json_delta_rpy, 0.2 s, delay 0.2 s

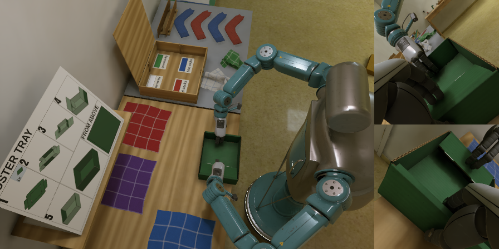R 484 -68 21, 1 -8 -100, -10 99 -8, 4, tips 16 44 123, 21 63 124, 4 63 124. L 454 141 60, 2 -23 -97, -10 97 -24, 38, tips 15 -19 124, 21 -71 125, 4 -73 125. Base. Camera 467 628 1256, 13 -50 -85, -97 -25 0

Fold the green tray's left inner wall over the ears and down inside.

{"right": {"grip": 0.00}, "left": {"position": {"x": -0.1, "y": 0.3, "z": -10.2}, "rotation": {"roll": 3.9, "pitch": 0.1, "yaw": -0.2}, "grip": 0.15, "thumb": {"thumb_x": -0.9, "thumb_y": 4.5, "thumb_z": 1.2}, "index": {"index_x": 0.5, "index_y": -2.0, "index_z": 0.4}, "middle": {"middle_x": 0.0, "middle_y": -1.0, "middle_z": 0.3}}}
